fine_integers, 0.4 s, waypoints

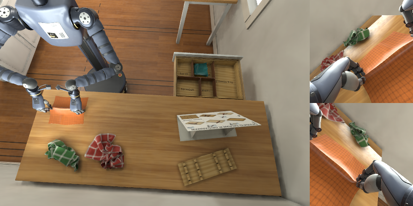R 543 -142 189, 3 0 -100, 100 3 3, 0, tips 14 36 126, 22 49 125, 4 49 126, -12 47 121, -27 49 110. L 553 75 188, 2 0 -100, -99 15 -2, 0, tips 16 -42 122, 21 -57 124, 4 -56 124, -13 -54 122, -28 -55 109. Base. Camera 839 608 1202, -30 2 -95, 2 100 1
54334,-14203,18876,21706,22364,351,0,1425,3595,12551,2237,4858,12501,447,4865,12576,-1225,4721,12133,-2716,4884,10953,55346,7503,18774,-20409,23685,-156,0,1592,-4217,12209,2091,-5730,12433,381,-5560,12411,-1258,-5355,12176,-2756,-5472,10948,0,0,0

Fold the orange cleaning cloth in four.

54332,-14205,19023,21708,22366,334,38,1629,5514,11925,2049,4020,12157,477,4306,12286,-1224,4736,12131,-2721,4877,10953,55353,7474,18964,-20411,23694,-157,14,1600,-4934,11914,2091,-5130,12333,383,-5329,12399,-1258,-5255,12176,-2759,-5465,10948,0,0,0
